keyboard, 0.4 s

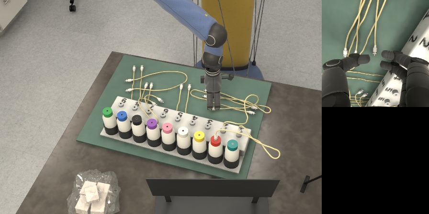R 103 1472 1248, 1 100 0, -2 0 -100, 25, tips 0 -25 159, 15 23 160, -15 23 160. Base. Camera 1548, -6 77 64, 100 8 0

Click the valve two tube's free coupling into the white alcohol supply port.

> d14 f33 i1 e1 x1
